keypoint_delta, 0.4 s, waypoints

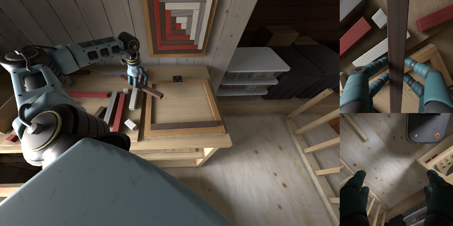R 435 342 -84, 0 100 0, -79 0 61, 112, tips 19 -66 131, 19 66 131, -19 66 131, -19 -66 131. L -167 458 512, 0 100 0, 53 0 85, 24, tips 19 20 130, 19 -20 131, -19 -20 131, -19 20 131. Base. Head 38 55. Camera 552, 0 82 57, 100 0 0

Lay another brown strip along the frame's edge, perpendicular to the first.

R500500500t500500500i500500500m500500500r500500500 L549505466502500476497500522t500489497i500518493m500519493r500481493 B500500500 E499500
